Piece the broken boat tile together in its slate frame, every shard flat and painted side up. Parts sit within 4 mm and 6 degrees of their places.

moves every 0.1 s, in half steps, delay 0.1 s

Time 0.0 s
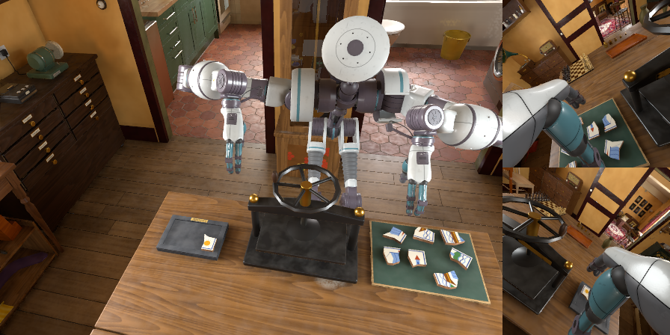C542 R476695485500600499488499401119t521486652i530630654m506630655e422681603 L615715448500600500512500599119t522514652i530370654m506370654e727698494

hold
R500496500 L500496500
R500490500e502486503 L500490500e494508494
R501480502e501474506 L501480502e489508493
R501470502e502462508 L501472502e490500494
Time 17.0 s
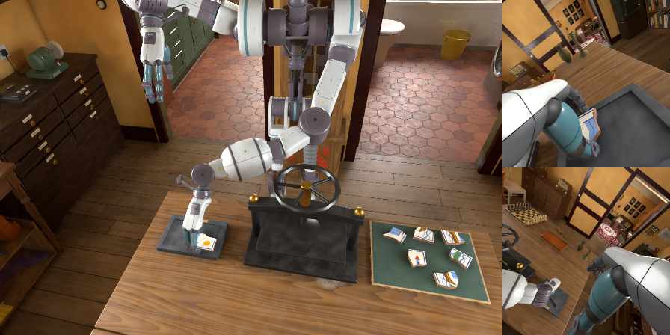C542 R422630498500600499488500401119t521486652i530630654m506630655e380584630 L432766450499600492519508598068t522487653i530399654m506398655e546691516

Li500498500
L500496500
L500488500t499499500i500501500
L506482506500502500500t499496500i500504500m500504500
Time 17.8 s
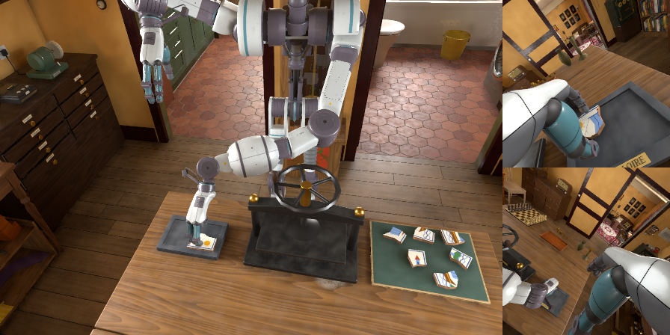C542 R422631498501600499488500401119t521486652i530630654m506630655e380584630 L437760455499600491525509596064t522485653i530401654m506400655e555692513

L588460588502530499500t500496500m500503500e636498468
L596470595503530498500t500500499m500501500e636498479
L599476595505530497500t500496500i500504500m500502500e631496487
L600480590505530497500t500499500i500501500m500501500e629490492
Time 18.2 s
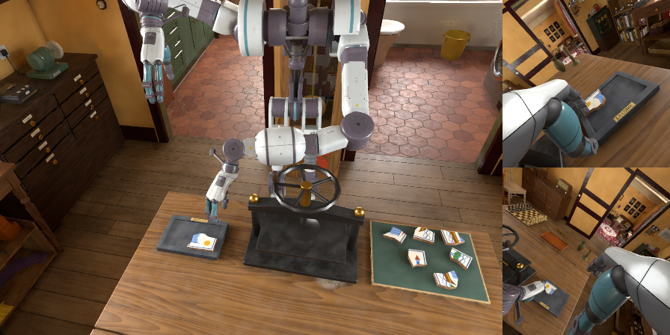C542 R422630498501600499488499401119t521486652i530630654m506630655e380584630 L456753474497600491545509589057t522482653i530404654m506404655e583692506

L606486587506528499500t500498500i500501500e629488500
L611490581506528499500i500498500e631484507
L616490576505528497500e631480515
L621494569503526498500e632474521
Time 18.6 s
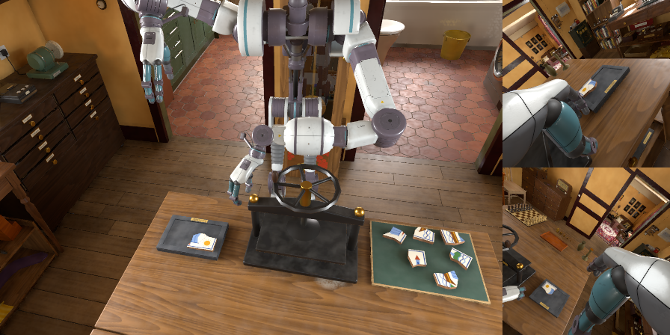C542 R422630498501600499488499401119t521486652i530630654m506630655e380584630 L479749492496600493563508578054t522480653i530405654m506405655e610690506

L626496559503524498500e636468528
L631498547503522498500e639462537
L634498536503520498500e640454546
L636500523505518497500e639448556
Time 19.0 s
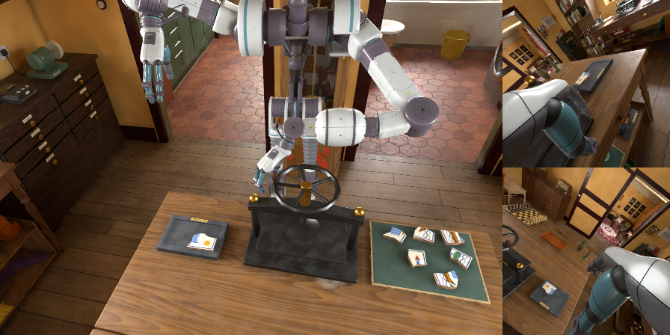C542 R422631498501600499488499401119t521486652i530630654m506630655e380584630 L505748503496600494575507566054t522480653i530404654m506405655e639684512

L638500511505514497500e635442565
L640502498503512498500e630436573
L638500487502510499500e621432578
L637502474503506498500e609430580
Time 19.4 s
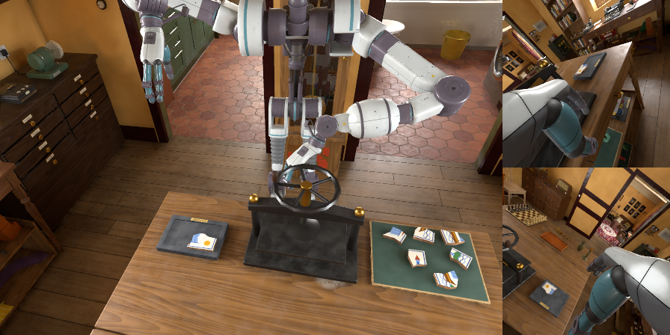C542 R422630498501600499488499401119t521486652i530630654m506630655e380584630 L534748505496600495581506558054t522479653i530404654m506405655e668673526

L635500466504504500500e595430581
L635502457e581434580
L632504452502502499500e568440574
L629500444
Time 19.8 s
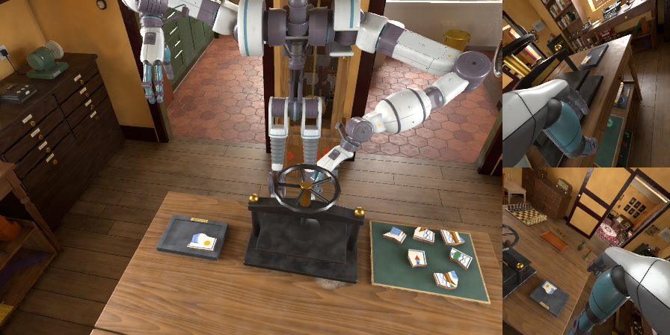C542 R422631498501600499488500401119t521486652i530630654m506630655e380584630 L562748498496600497583505555054t522479653i530404654m506405655e688659543

L626502441
L624502435502498499500
L622502432
L619504429501498497500
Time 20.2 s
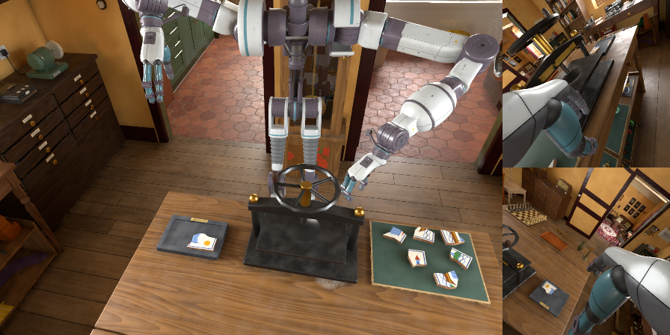C542 R422630498501600499488499401119t521486652i530630654m506630655e380584630 L588749485497600497583504555054t522479653i530404654m506405655e698649557

L614504425501498497500e510482517
L612506422502496499500e504488507
L612508417502496499500
L609512416501496497500
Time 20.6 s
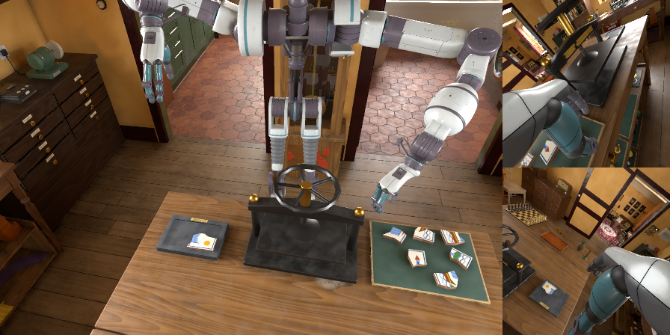C542 R422630498500600499488499401119t521486652i530630654m506630655e380584630 L613750469497600498582504557054t522479653i530404654m506405655e701646561

L605512414499496498500
L604514412499494498500
L604518412501494497500e480516465
L600522410501494497500e473520453
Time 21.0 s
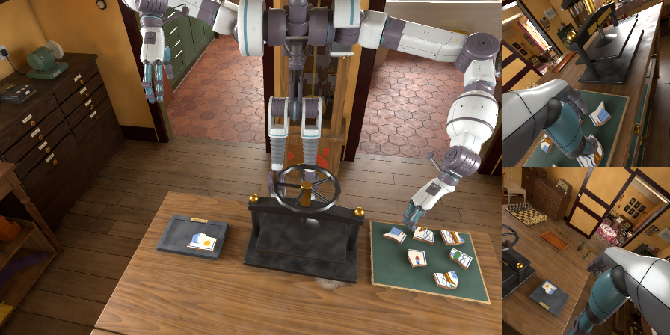C542 R422630498500600499488499401119t521486652i530630654m506630655e380584630 L635753451498600498580503560054t522479653i530404654m506405655e699649558

L599524408499494498500e466528446
L593532414499494498500
L587532418498494497500
L570532434
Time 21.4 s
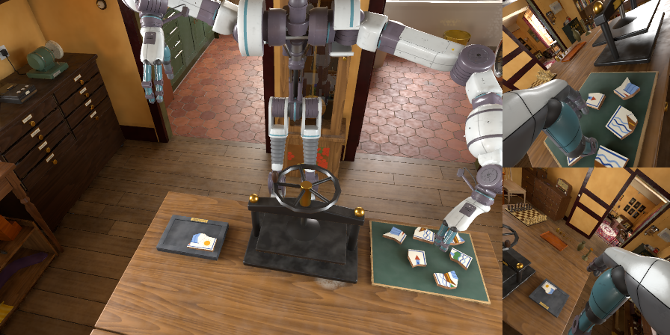C542 R422630498500600499488499401119t521486652i530630654m506630655e380584630 L655758432497600499578503563054t522479653i530404654m506405655e692655548

L553524451501496497500
L530514471
L512506489498498497500
hold
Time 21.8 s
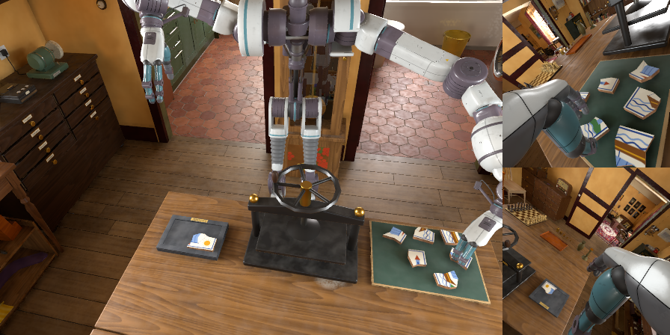C542 R422630497500600500488500401119t521486652i530630654m506630655e380584630 L665763422498600499577502564054t522479653i530404654m506405655e684662539

L499500503
hold
L498510501i500501500
L498522501502500499500i500500501m500501500e492506491
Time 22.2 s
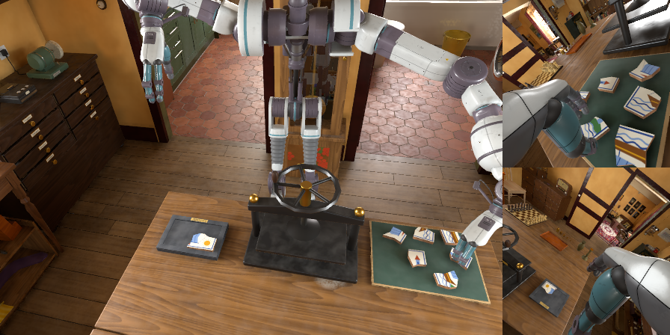C542 R422630498500600499488499401119t521486652i530630654m506630655e380584630 L665763423499600498576502564054t522479653i530404654m506405655e684662539

L498530504i499500500e490510490
L498528501t500496500i500502500m500502500e491512492
L500520500t500499500m500502500
L501512502t500496500i500506500m500505500
